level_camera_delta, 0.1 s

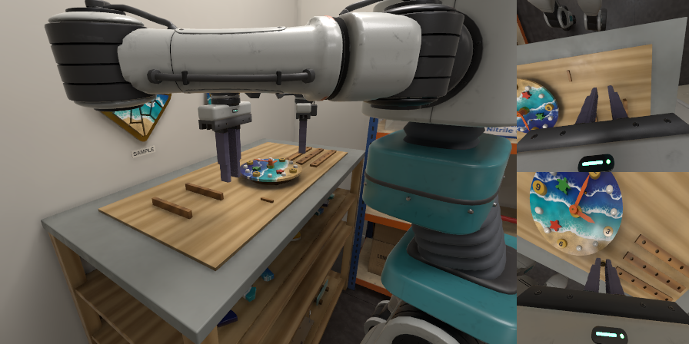R 155 242 888, 0 100 -1, 18 1 98, 12. L -72 213 566, 0 100 0, -55 0 -83, 25. Base. Camera 334, -1 35 94, 100 2 0

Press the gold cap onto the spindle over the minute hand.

R452489477500500501488 L500500500500500500500 B500500500
